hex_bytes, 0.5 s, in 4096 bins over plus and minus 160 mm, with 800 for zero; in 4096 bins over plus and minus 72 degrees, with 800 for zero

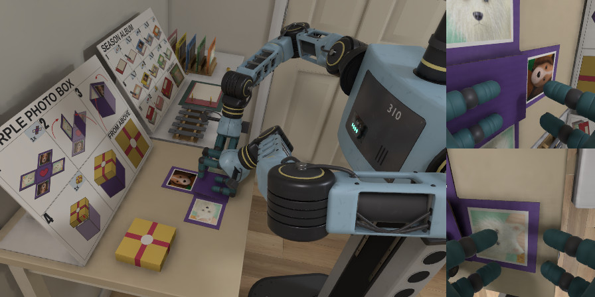R 68 613 748, -5 97 -24, 21 25 95, 39, tips 19 -28 112, 19 28 112, -19 28 112, -19 -27 112. L 15 601 637, -68 72 15, -70 -69 15, 37, tips 19 27 112, 19 -26 111, -19 -25 111, -19 27 112. Base. Camera 623, 6 61 79, 99 -10 0

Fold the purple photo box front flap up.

80C7EE8897F47FE80FA6E800800800800800800800800800800800800800800800800800800A4E8008008008007DC8128007D3814800800800800800800
